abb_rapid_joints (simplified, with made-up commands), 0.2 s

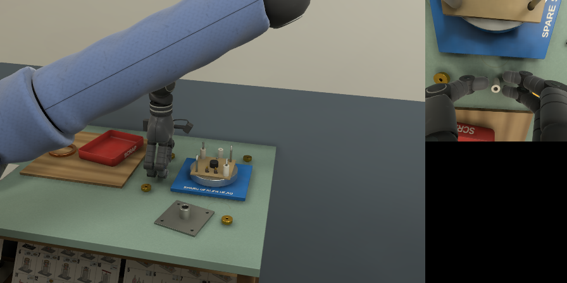R joints -2 117 -10 129 -64 13 -29, 473 -574 15, 0 0 -100, -94 35 0, 22, tips 0 -24 158, 15 20 159, -15 22 160. Torso joints 494. Base. Camera -600 -508 620, 89 -17 -43, -17 -98 4
MoveAbsJ [-1.6,116.9,-10.5,129.0,-63.6,13.2,-29.4], v10, fine, tool0;
g_MoveTo 22.5;
Set_thumb [0.0,-23.8,158.3];
Set_index [15.2,20.5,159.1];
Set_middle [-15.2,21.8,159.9];
Set_torso [493.9];
Set_base [0.0,0.0,0.0];

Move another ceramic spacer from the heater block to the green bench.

MoveAbsJ [-1.3,117.0,-10.5,129.0,-63.7,13.5,-29.5], v20, fine, tool0;
g_MoveTo 22.9;
Set_thumb [0.0,-24.7,158.4];
Set_index [15.2,22.0,160.0];
Set_middle [-15.2,21.8,159.7];
